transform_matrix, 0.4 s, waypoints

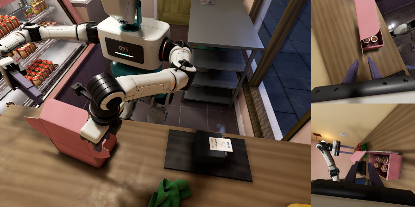R 537 -142 272, 16 92 -37, 0 -37 -93, 36. L 591 175 253, -1 -28 -96, -100 -1 1, 36. Base. Camera 811 452 767, -63 -27 -73, -40 91 1
right matrix: 0.986 -0.004 0.164 0.537 -0.154 -0.371 0.916 -0.142 0.057 -0.929 -0.366 0.272; gripper: 0.036
left matrix: 0.014 -1.000 -0.009 0.591 -0.960 -0.011 -0.278 0.175 0.278 0.012 -0.960 0.253; gripper: 0.036
base: 0.000 0.000 0.000

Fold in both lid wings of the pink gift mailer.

right matrix: 0.811 0.577 -0.095 0.557 0.436 -0.489 0.755 -0.157 0.390 -0.654 -0.648 0.263
left matrix: 0.014 -1.000 -0.010 0.590 -0.960 -0.010 -0.279 0.175 0.279 0.013 -0.960 0.253
